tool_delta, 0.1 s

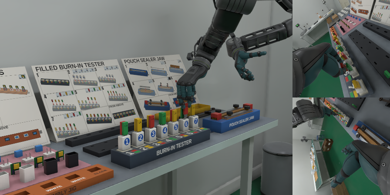R 451 134 1482, 58 -2 -81, -59 68 -44, 96, tips 15 -12 123, 21 106 124, 4 106 125, -13 107 122. L 138 255 1239, -1 100 1, 69 0 73, 5, tips 15 -33 123, 16 -60 124, 7 -44 63, -10 -43 56. Base. Camera 391, 0 18 98, 100 0 0

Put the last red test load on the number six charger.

R500500500t500500500i500500500m500500500r500500500 L503500505500503496495t501487496i502512496m500501501r500500500 B500500500
